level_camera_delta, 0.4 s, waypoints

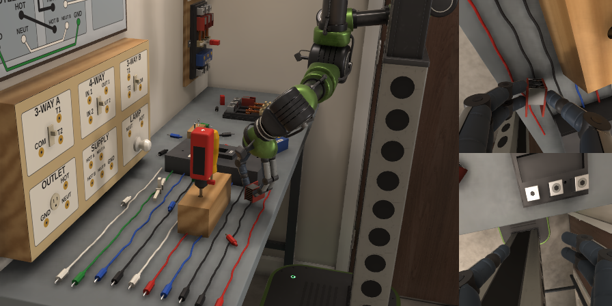R 304 525 1831, -1 100 0, 36 0 93, 69, tips 0 -43 145, 12 43 147, -12 42 147. L 78 588 1244, -8 99 8, -72 -11 68, 23, tips 0 21 145, 12 -19 147, -12 -18 147. Base. Camera 1492, 1 38 93, 100 -4 0

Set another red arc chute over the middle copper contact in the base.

R500500500500500500501t500501500i500500500m500500500 L499485500500500500485t500491497i500507497m500508497 B500500500
